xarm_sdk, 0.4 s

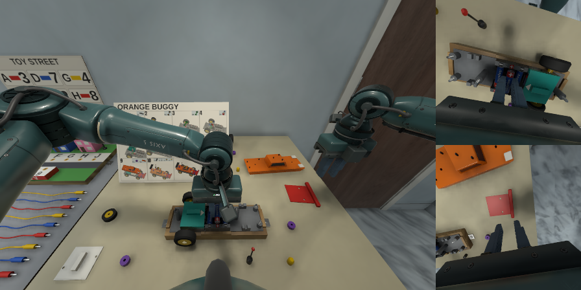R 420 -318 133, 1 0 -100, 2 -100 0, 25. L 340 2 63, 0 0 -100, -2 100 0, 13. Base. Head 0 35. Camera 117 0 442, 82 0 -57, 0 -100 0
right.set_servo_cartesian([420.4, -317.9, 133.5, 179.9, -0.5, 1.1])
right.set_gripper_position(193)
left.set_servo_cartesian([339.6, 2.4, 63.2, -179.9, -0.2, -178.9])
left.set_gripper_position(98)
base.move(0.0, 0.0, 0.0)
head.move(0.1, 34.9)

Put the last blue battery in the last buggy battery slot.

right.set_servo_cartesian([420.4, -318.0, 133.4, 179.9, -0.5, 1.2])
left.set_servo_cartesian([339.9, 2.5, 58.5, -179.9, -0.2, -178.9])
left.set_gripper_position(54)
base.move(-0.2, -0.1, 0.0)
head.move(0.2, 35.0)
